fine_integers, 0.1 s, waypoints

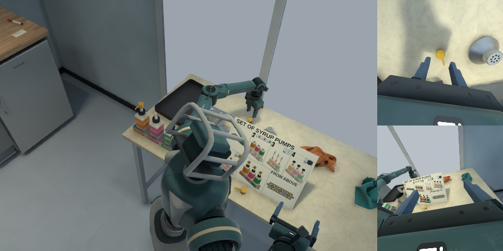R 320 -211 444, 64 73 -23, 75 -67 -3, 110. L 470 597 83, -1 0 -100, 29 -96 0, 47. Base. Camera -126 -648 1420, 12 66 -74, 99 -17 1
32010,-21086,44376,-19407,-8395,-15195,11000,46953,59697,8303,31050,4638,-103,4664,0,0,0

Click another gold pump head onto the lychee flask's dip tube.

32013,-21092,44372,-19405,-8395,-15195,11000,47035,60205,5937,30768,6454,-120,4589,-21,19,4
